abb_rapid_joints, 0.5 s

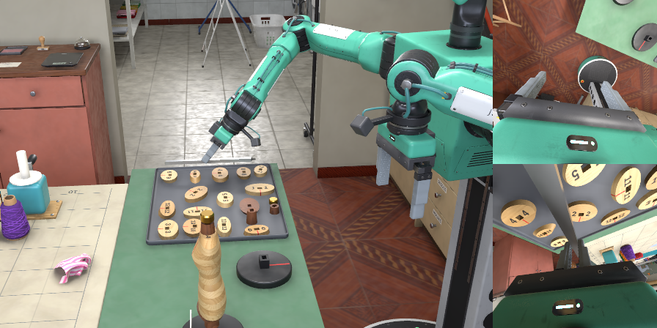R joints 93 67 -116 113 43 -57 -86, 606 -409 943, 56 -17 -81, 43 89 11, 13. L joints 149 75 -126 117 112 -103 40, 431 416 1228, 0 0 -100, 0 -100 0, 110. Torso joints 692. Base. Camera 907 1199 1714, -23 -87 -44, -97 26 -1
T_ROB_R: MoveAbsJ [93.4,67.5,-116.4,113.4,42.9,-57.4,-86.4], vmax, fine, tool0;
T_ROB_R: g_MoveTo 13.2;
T_ROB_L: MoveAbsJ [149.0,75.1,-126.2,117.3,111.8,-102.9,40.1], vmax, fine, tool0;
T_ROB_L: g_MoveTo 110.0;
Set_torso [692.3];
Set_base [0.0,0.0,0.0];

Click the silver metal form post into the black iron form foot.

T_ROB_R: MoveAbsJ [96.9,59.0,-109.5,113.8,63.9,-73.6,-63.2], vmax, fine, tool0;
T_ROB_R: g_MoveTo 0.5;
T_ROB_L: MoveAbsJ [149.2,75.1,-126.0,117.2,112.0,-103.1,40.0], vmax, fine, tool0;
Set_torso [689.6];
